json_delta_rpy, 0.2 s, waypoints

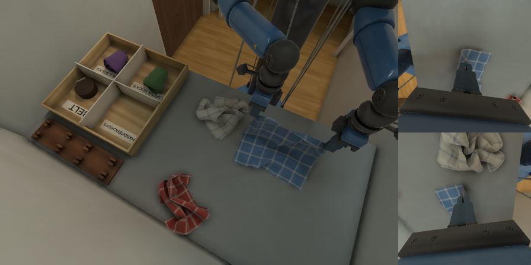R 317 33 137, 16 0 -99, -99 -1 -16, 2. L 316 283 137, 16 1 -99, 99 0 16, 2. Base. Camera 665 47 731, -31 -22 -93, -49 87 -4

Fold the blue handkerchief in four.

{"right": {"position": {"x": 12.5, "y": 1.1, "z": -4.5}, "rotation": {"roll": 0.0, "pitch": -1.5, "yaw": -0.4}, "grip": 0.05}, "left": {"position": {"x": 11.1, "y": -1.7, "z": -4.5}, "rotation": {"roll": -0.2, "pitch": -0.8, "yaw": -0.5}, "grip": 0.00}, "base": {"forward": 0.0, "left": -0.3, "turn_left": 0.0}}
